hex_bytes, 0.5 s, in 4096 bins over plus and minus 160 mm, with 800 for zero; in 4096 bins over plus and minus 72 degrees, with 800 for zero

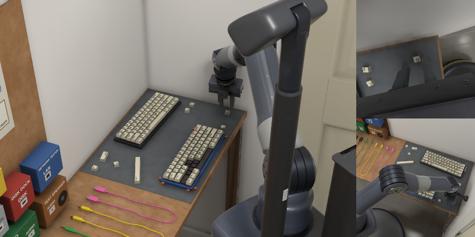R 153 1209 1715, 7 97 22, 95 0 -32, 28. Base. Camera 1252, -1 59 80, 100 2 0

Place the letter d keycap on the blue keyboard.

86980D8AB8048047F5BED800800800
